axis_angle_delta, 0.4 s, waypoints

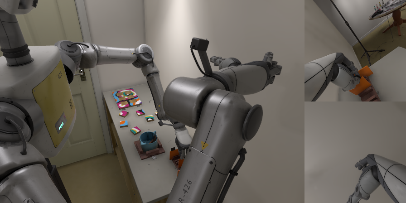R 647 -108 734, 24 97 -7, 97 -24 2, 104, tips 9 -10 133, 25 112 135, 7 113 135, -11 113 131. L 584 132 115, 4 -8 -100, -34 94 -9, 0, tips 18 -45 132, 24 -58 133, 7 -58 132, -11 -67 131. Camera 421 -551 917, 2 83 -56, 100 -4 -2

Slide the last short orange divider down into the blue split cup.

right position: 0.0 0.0 0.0
left position: -1.3 1.1 8.8; rotation: -0.02 0.01 -1.00 8.7; thumb: 0.6 -2.8 -1.5; index: -0.2 1.3 -0.6; middle: -0.1 1.1 -0.6; ring: 0.0 0.0 0.0
